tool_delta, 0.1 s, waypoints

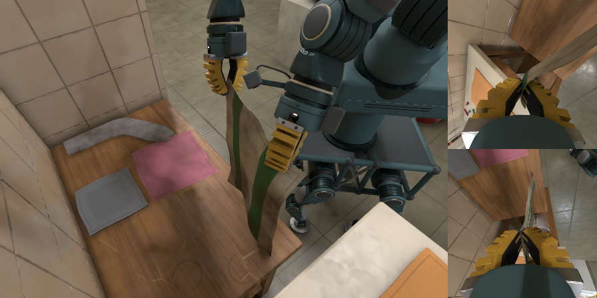R -5 330 451, 0 90 -43, 90 19 39, 0. L 78 331 259, -32 83 -46, 44 56 70, 1. Camera 1231, -2 76 65, 100 3 0

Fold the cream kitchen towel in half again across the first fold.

R513474529508500497499 L517493537504503508499
